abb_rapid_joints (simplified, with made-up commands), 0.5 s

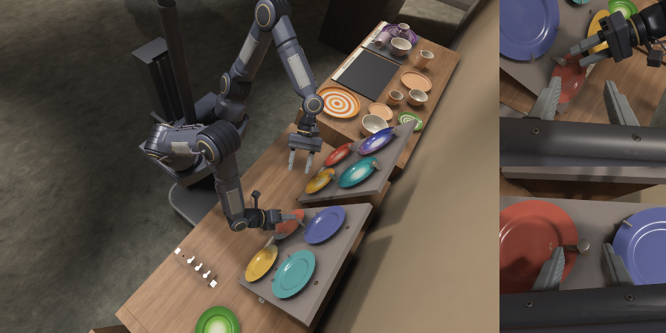R joints -20 55 -36 109 118 60 -53, 564 -77 252, 59 68 -43, 44 18 88, 44. L joints -31 21 -23 107 44 36 95, 496 35 410, 35 -62 -70, -87 -49 1, 50. Torso joints 569. Base. Camera 589 -441 1147, -27 43 -86, 78 62 6
T_ROB_R: MoveAbsJ [-20.0,54.5,-36.0,109.2,118.1,60.0,-52.6], v10, fine, tool0;
T_ROB_R: g_MoveTo 43.6;
T_ROB_L: MoveAbsJ [-31.0,21.4,-23.1,107.0,43.7,35.7,94.5], v10, fine, tool0;
T_ROB_L: g_MoveTo 49.8;
Set_torso [569.2];
Set_base [0.0,0.0,0.0];

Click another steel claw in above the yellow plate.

T_ROB_R: MoveAbsJ [-12.4,52.7,-36.0,116.7,118.0,61.5,-41.8], v200, fine, tool0;
Set_base [-0.1,0.0,0.0];
